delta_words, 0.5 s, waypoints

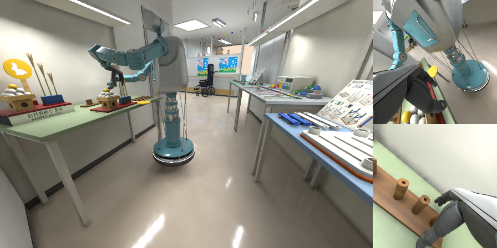R -858 259 1469, -3 99 -10, -95 0 31, 96, tips 15 -9 124, 21 103 125, 4 104 125. L -485 81 1006, 0 100 0, -35 0 -94, 26, tips 15 -18 124, 15 -75 125, 6 -43 74. Base. Camera 1036, -1 37 93, 100 1 0

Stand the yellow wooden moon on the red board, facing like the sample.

R right 24 up 73 away 8 tipaway 0t500500500i500500499m500500500 L right 0 open 1t500500500i500500500m500500500 B500500500
